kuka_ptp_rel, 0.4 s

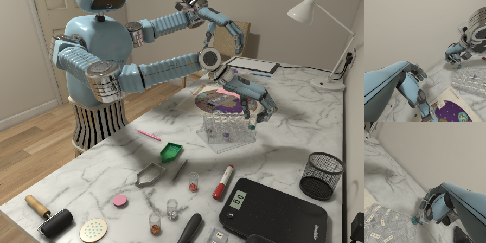R joints 92 41 -57 72 57 -55 35, 779 -3 115, 1 6 -100, 94 34 3, 21, tips 16 69 128, 25 107 128, 6 106 127, -11 102 123, -27 104 106. L joints 98 77 -43 121 71 -92 64, 580 160 275, 0 0 -100, -100 0 0, 108, tips 16 -23 126, 25 -155 127, 6 -155 127, -11 -156 122, -28 -156 103. Torso joints 212. Camera 918 -703 483, -44 74 -51, 86 51 1

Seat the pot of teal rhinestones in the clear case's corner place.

R: PTP_REL {A1 -1.56, A2 -0.43, A3 -0.28, A4 0.00, A5 -1.36, A6 1.30, A7 0.47}
R: GRIP(19.3)
